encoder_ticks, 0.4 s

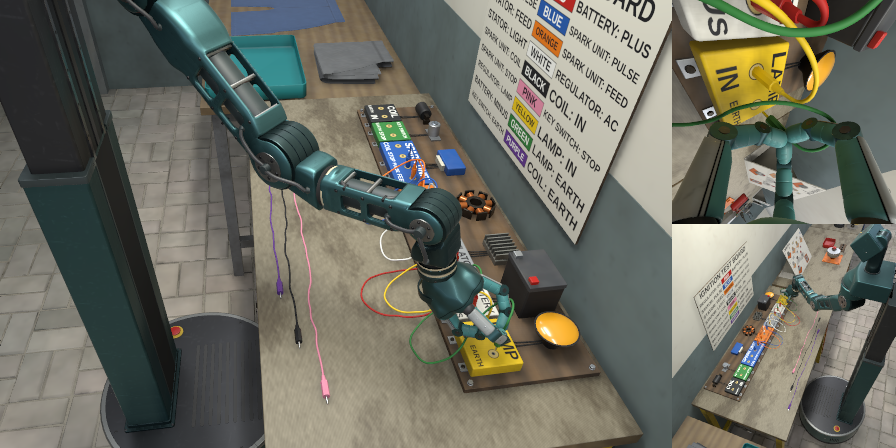R joints 43 42 56 3 -85 -14, 584 -417 90, 70 -38 -61, 54 -28 79, 1, tips 0 -5 133, 9 5 138, -9 5 138. Torso joints 705. Base. Camera 233 -894 755, 13 75 -65, 99 -14 3
2532,2523,2682,2078,1077,1885,1,0,-5,133,9,5,138,-9,5,138,705,0,0,2048

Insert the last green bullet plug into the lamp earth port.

2532,2524,2686,2078,1072,1885,0,0,3,128,-9,-5,121,10,-6,120,698,0,0,2048
